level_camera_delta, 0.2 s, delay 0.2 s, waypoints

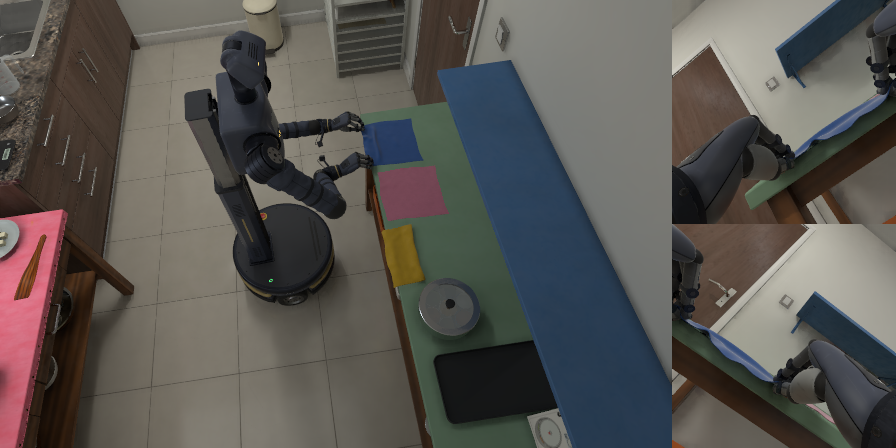R 52 1589 1240, 84 48 25, 45 -88 17, 0, tips 15 38 126, 22 50 126, 4 54 127, -12 47 122, -28 49 109. L 24 1589 1430, 88 48 1, -48 88 3, 0, tips 15 -40 125, 22 -50 126, 3 -49 126, -12 -47 122, -28 -49 110. Base. Camera 2378, -5 86 50, 100 6 0

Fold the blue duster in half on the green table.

R496497499500500501500t504537482i497481491m501488494r500500500l500501500 L496498499500500503500t504466483i496519491m502510495r500500500l500500500 B500500500
